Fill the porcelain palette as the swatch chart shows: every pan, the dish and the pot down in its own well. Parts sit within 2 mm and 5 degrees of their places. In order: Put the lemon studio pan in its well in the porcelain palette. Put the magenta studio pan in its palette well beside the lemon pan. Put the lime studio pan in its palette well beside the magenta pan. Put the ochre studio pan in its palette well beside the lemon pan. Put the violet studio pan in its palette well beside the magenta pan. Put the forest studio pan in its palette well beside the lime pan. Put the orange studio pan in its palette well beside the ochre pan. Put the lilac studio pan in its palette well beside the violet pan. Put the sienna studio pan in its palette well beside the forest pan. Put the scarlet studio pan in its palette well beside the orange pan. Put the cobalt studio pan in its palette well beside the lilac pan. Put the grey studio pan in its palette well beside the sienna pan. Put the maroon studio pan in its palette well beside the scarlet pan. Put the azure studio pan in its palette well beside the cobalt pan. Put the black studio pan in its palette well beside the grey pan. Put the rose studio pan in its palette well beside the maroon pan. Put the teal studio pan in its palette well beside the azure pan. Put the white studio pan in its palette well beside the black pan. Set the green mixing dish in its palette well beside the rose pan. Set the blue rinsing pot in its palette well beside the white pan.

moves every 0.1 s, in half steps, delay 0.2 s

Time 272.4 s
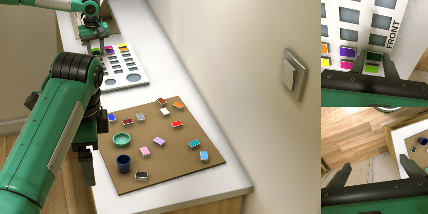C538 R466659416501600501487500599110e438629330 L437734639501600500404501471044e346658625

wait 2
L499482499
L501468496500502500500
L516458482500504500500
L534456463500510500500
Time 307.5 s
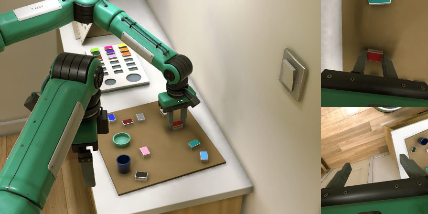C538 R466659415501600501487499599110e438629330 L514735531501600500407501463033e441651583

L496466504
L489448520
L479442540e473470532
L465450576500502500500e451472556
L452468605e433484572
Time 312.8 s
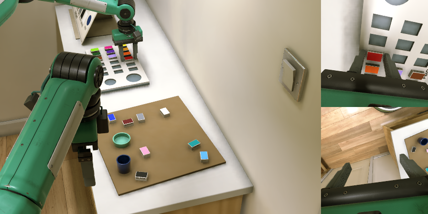C538 R466659416501600501487500599110e438629330 L470734631501600500404501470042e379652624

L496458472500510500500
L494456445500520500500
L491464413500538500500e494486500
L489478389500552500503
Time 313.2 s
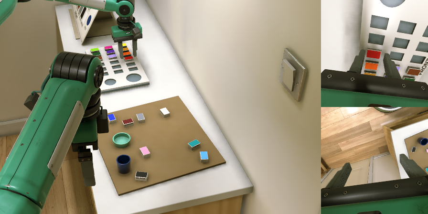C538 R466659416501600500487500599110e438629330 L469729629501600500404500473042e378651624

L488488372500562500500
L485494366500564500500
L485498363500566500500e531494493
L485498363500566500500e542490490
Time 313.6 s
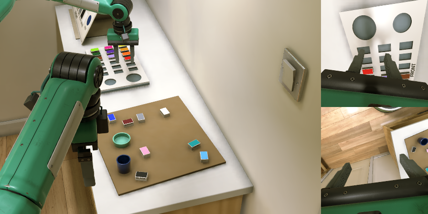C538 R466659416501600501487500599110e438629330 L467724608501600500400501507045e376650624

L488498366499566501500e555486485
L488498366499564501500e559484484
L486498367500564500500
L485500369500564500500
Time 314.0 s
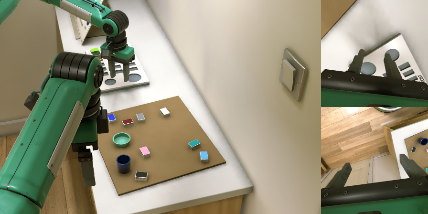C538 R466659416501600501487500599110e438629330 L464724579501600500415500552045e383648623

L487504382500558500500
L490506398499548501500e570490469
L490512420499532501500
L492516438500518500500
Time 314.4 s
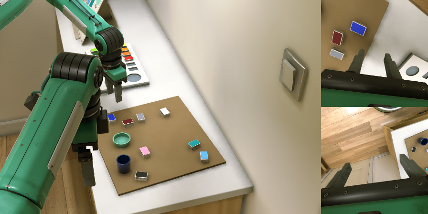C538 R466659416501600501487500599110e438629330 L461724553501600501446500584045e398646618

L494520465499508499500
L498520485
L497512497
L497504500
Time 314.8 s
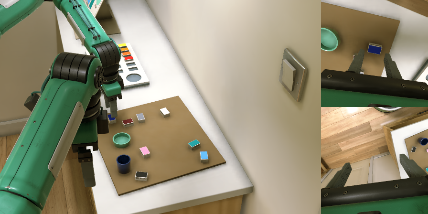C538 R466659415501600501487499599110e438629330 L460728540500600501461500592045e408646612

hold
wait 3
L499500501
hold
L499500501
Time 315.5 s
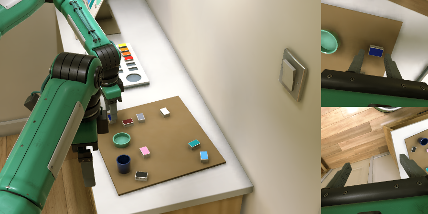C538 R466659416501600501487499599110e438629330 L460730539501600500461500592045e408647612

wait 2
L496506502500504500500
L494514503500508500500
L496518502
L497516500
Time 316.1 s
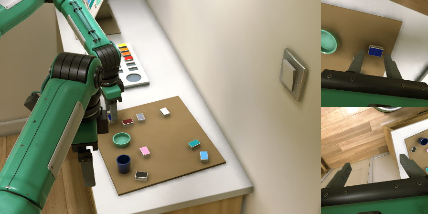C538 R466659415501600501487499599110e438629330 L460730540501600500462500593045e408647613

L497514500500502500500
L497510500
hold
hold
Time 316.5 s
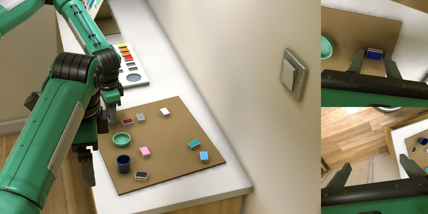C538 R466659416501600501487499599110e438629330 L459734540500600500465500594045e408649613

L499498499500500500480
hold
hold
hold
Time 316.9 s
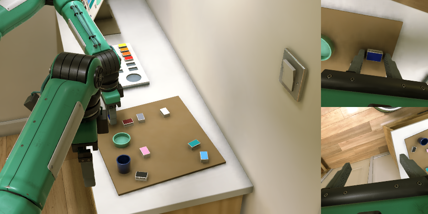C538 R466659416501600501487499599110e438629330 L459735540500600500465500594035e408649612

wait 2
L500484500
L500468503500498500500
L498452517500494500500e481478509
L494446538500486500500e461476518
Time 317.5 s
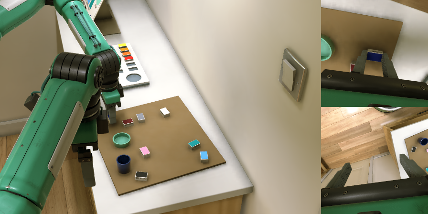C538 R466659416501600501487499599110e438629330 L460733540500600500465500594033e408648613

L493452572500466500500e437488529
L493468605500446500500e412502539
L492484623500436500500e405508538
L491492631500430500500
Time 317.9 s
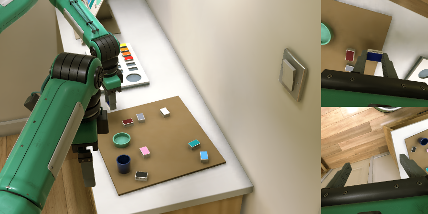C538 R466659415501600501487499599110e438629330 L459723551500600500449500586033e394645619

L491496631500430500500
L492498632500430500500
L492498632501430501500
L492498629501430501500
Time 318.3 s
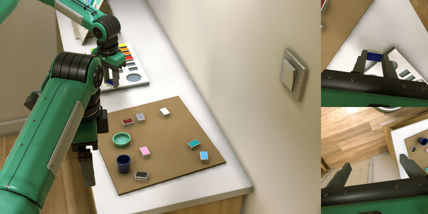C538 R466659416501600501487499599110e438629330 L458722578501600499414501551033e375650625

L491500628501432499500e455508505
L491502625501434499500e468504503
L493506611501440501500
L494510595501450501500
